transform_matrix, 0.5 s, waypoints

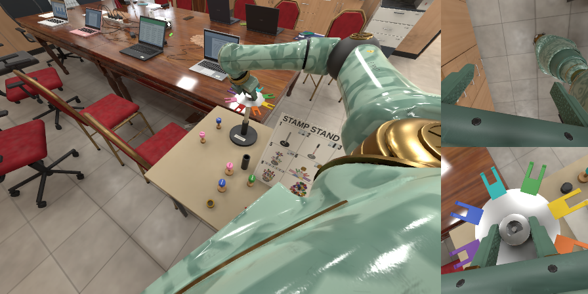R 487 -478 1040, 4 -56 -83, -100 -6 -1, 41. L 170 502 1313, 0 0 -100, 0 -100 0, 110. Base. Head -37 53. Camera 107 -45 1423, 49 -36 -80, -60 -80 0
right matrix: 0.044 -0.998 0.038 0.487 -0.828 -0.058 -0.558 -0.478 0.559 -0.007 -0.829 1.040; gripper: 0.041
left matrix: 1.000 0.000 -0.001 0.170 0.000 -1.000 0.000 0.502 -0.001 0.000 -1.000 1.313; gripper: 0.110
base: 0.000 0.000 0.000
head: -0.638 0.919

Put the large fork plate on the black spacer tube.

right matrix: 0.046 -0.998 0.033 0.486 -0.825 -0.057 -0.562 -0.478 0.563 -0.002 -0.826 0.961; gripper: 0.031
